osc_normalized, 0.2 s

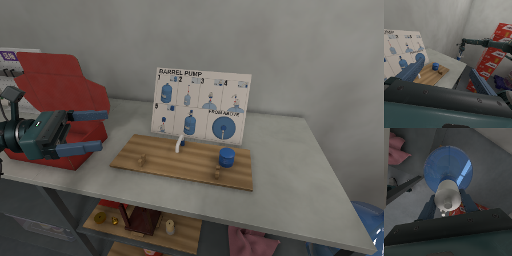R 379 -705 874, 0 0 -100, 35 -94 0, 55. L 466 165 1121, 17 -98 -7, -99 -17 -1, 110. Base. Camera 117 -9 1353, 82 -8 -57, -10 -100 0

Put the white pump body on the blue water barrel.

[-0.001, 0.004, -0.083, 0.000, 0.000, 0.000, 0.19, 0.000, 0.000, 0.000, 0.000, 0.000, 0.000, -1.00, 0.000, 0.000, 0.000]
